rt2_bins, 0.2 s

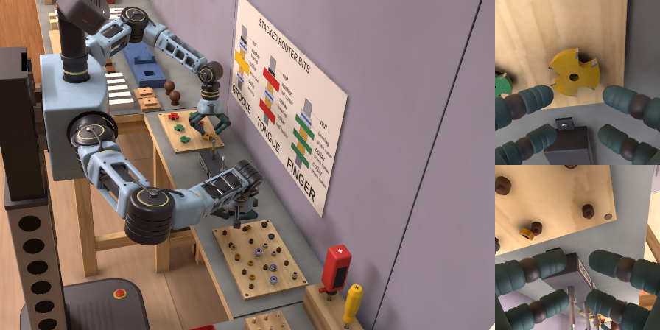R 419 -248 73, 5 45 -89, -96 27 8, 15, tips 19 -15 110, 19 16 110, -19 15 109, -19 -15 109. L 481 209 43, -2 -17 -98, 99 -13 0, 34, tips 19 26 110, 19 -25 109, -19 -25 109, -19 25 109. Base. Camera 6 -1347 1044, 31 76 -57, 94 -32 9

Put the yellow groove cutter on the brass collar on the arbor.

0 122 103 118 134 128 160 221 128 128 128 128 128 128 128 128 128 128 128 128 128 128 128 128 128 128 177 128 128 128 128 128 128 128 128 128 128 128 128 128 128 128
